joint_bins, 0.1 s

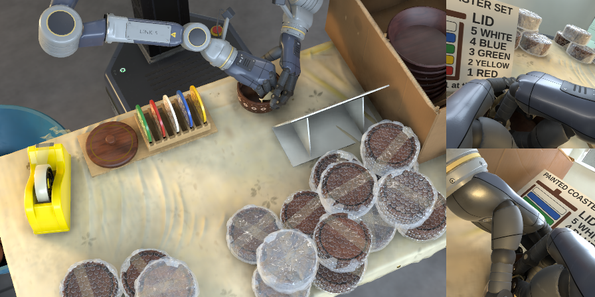R joints 33 77 -107 96 25 -27 69, 532 31 21, 20 34 -92, 76 54 36, 0, tips 18 43 122, 25 51 126, 5 34 118, -10 43 56, -22 42 51. L joints 0 16 -4 97 46 -66 20, 519 5 40, -3 -82 -57, -100 5 -3, 96, tips 17 4 125, 31 -126 113, 4 -116 122, -13 -113 119, -28 -99 105. Torso joints 424. Camera 1363 -508 1408, -46 22 -86, 46 89 -2

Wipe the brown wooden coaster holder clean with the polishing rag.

127 119 132 131 107 107 130 0 128 128 128 128 128 128 128 128 128 128 128 128 128 128 128 128 128 128 128 128 128 127 254 128 128 128 128 128 128 128 128 128 128 128 128 128 128 128 129
